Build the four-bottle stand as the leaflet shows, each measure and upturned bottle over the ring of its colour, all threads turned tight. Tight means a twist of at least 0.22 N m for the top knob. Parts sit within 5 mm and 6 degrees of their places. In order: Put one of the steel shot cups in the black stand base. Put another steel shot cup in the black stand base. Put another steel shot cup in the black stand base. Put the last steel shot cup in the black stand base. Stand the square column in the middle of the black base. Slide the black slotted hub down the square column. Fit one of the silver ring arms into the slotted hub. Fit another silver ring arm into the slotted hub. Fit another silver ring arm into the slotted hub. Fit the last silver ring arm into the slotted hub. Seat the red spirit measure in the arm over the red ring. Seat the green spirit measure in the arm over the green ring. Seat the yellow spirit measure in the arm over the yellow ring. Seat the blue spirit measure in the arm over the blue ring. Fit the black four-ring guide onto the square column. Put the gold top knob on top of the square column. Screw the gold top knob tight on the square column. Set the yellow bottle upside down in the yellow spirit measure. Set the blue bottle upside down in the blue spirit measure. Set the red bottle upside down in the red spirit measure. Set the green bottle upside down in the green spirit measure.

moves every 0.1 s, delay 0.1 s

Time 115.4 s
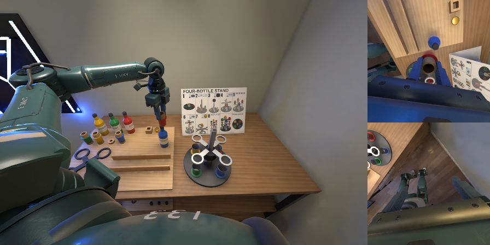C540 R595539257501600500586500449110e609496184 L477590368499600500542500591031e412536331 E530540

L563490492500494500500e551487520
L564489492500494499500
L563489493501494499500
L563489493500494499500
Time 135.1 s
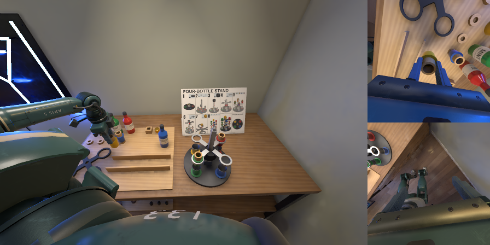C540 R595539257500600500586500449110e609496184 L414616355499600501473499596031e379545289 E530540

L566488503499479499500
L565488504499479500500
L565488504499479500500
L563488505499479500500
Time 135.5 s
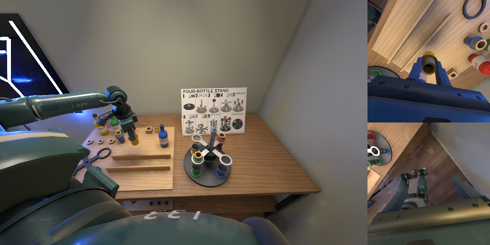C540 R595539257501600500586500449110e609496184 L441611356499600500445499584031e386544303 E530540

L563488505499479499500
L564488505500479499500
Re500500501 L564488505500479500500e544493540
L564488505500479500500e549491538
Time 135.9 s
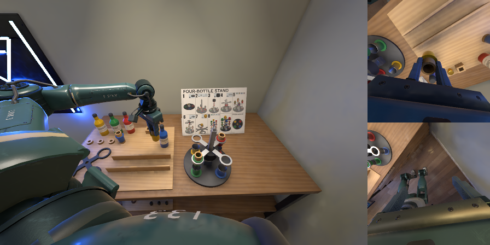C540 R595539257501600500586500449110e609496184 L468606358499600500423499564031e400543322 E530540

L564488506500479500500e552491534
L563488505500479500500
L564488505500479500500
L563489505500479500500
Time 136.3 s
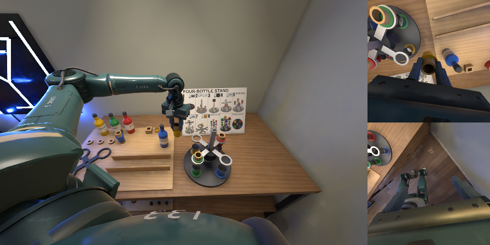C540 R595539257501600500586500449110e609496184 L495601360499600500407499538031e422540336 E530540

L556493505501482500500
L545499504501485500500
L526507502500491499500
L510512501
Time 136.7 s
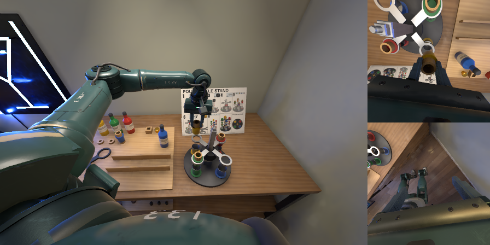C540 R595539257500600500586500449110e609496184 L517599362499600500401499514031e443539342 E530540

L501511501
hold
hold
hold
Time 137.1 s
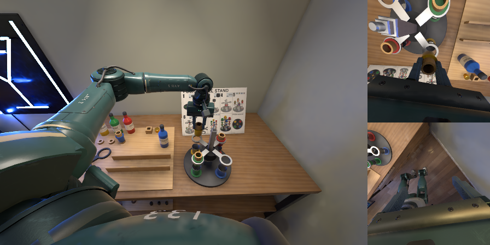C540 R595539257500600500586500449110e610496184 L518602362500600500401500513031e446541342 E530540

L497500496
L495499493
L495499494
hold
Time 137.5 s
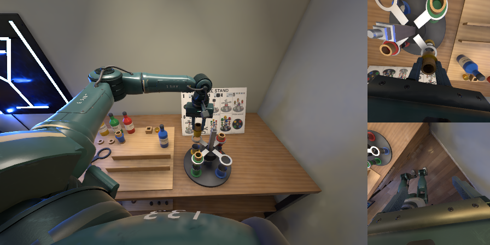C540 R595539257500600500586500449110e610496184 L517602361500600500401500513031e445541342 E530540

hold
hold
L501505500
L501509500
L501510500
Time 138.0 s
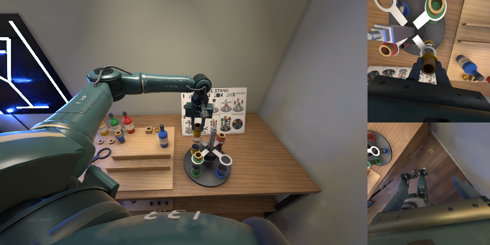C540 R595539257500600500586500449110e610496184 L517603360500600500401500513031e444541342 E530540

L501507500
L500506499
L500506500
L500508500
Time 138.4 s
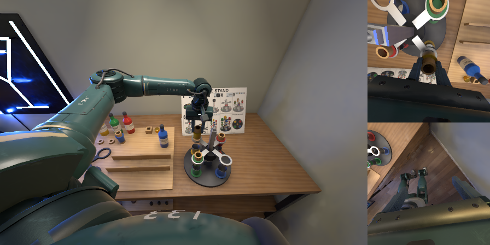C540 R595539257500600500586500449110e609496184 L517606360500600500401500513031e445542342 E530540

L500508500
L500505500
hold
L500500500
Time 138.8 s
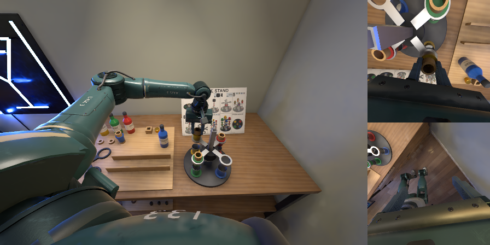C540 R595539257500600500586500449110e609496184 L517609360499600500401499513031e445544342 E530540

hold
L500501499
L500509499
L500517500
L499519500e502506500
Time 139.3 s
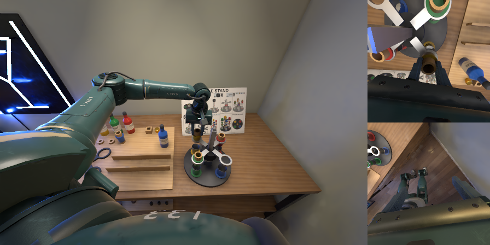C540 R595539257500600500586500449110e610496184 L517612360499600500401499513031e445544342 E530540

L499515500500500500519e501503500
L500508500
hold
hold
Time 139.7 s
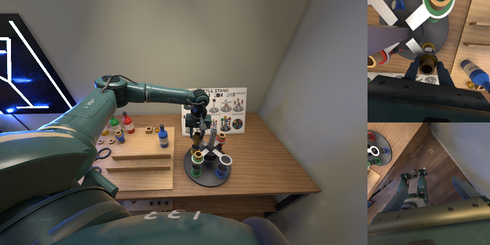C540 R595539257500600500586500449110e610496184 L517617360499600500401499513046e445546342 E530540

L500499500
L500488500
L498473500
L489460502500504500500
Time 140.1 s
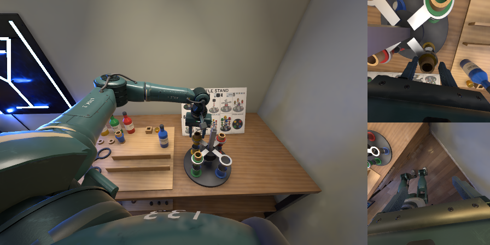C540 R595539257500600500586500449110e609496184 L517613360500600500401500513050e445545342 E530540

L476456504500510500500
L458472507500516500500
L445492509500521500500
L438507511500524500500
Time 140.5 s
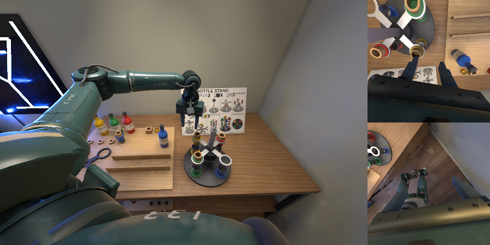C540 R595539257500600500586500449110e609496184 L504600362500600500405500530050e435539341 E530540

L438510511500525500504
L438511510500525500500
L439511510500524500500
L439511511500524500500
